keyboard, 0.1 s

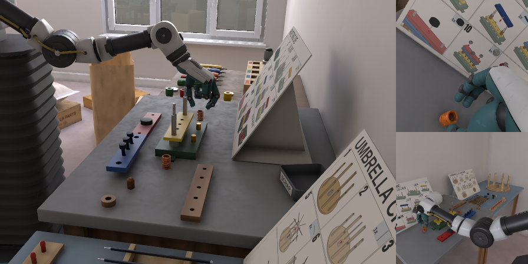R 18 379 1090, 0 100 0, 99 0 -16, 32, tips 15 25 124, 23 72 125, 6 72 125, -10 40 66, -21 39 59. Base. Camera 1232, 1 40 92, 100 -3 0

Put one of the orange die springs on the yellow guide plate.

> f7 x5 thumb 0 5 0 index 0 -2 -1 middle 0 -2 -1 little -1 0 -1
